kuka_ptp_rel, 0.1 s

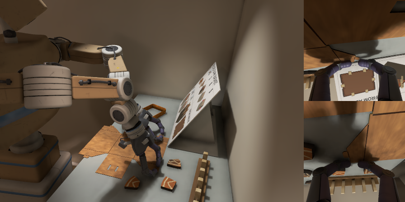R joints 105 7 -113 76 -65 -14 86, 572 -145 2, 50 -7 -86, 27 96 7, 15, tips 0 -16 131, 0 15 131. L joints 95 -5 -105 72 -67 -41 66, 582 49 6, 73 4 -68, 7 99 14, 14, tips 0 16 131, 0 -14 130. Torso joints 372. Base. Camera 576 -675 495, -6 91 -41, 99 9 6

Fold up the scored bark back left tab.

R: GRIP(15.7)
L: PTP_REL {A1 0.00, A2 -1.10, A3 -0.28, A4 -1.41, A5 -0.60, A6 0.05, A7 -0.47}
L: GRIP(14.0)
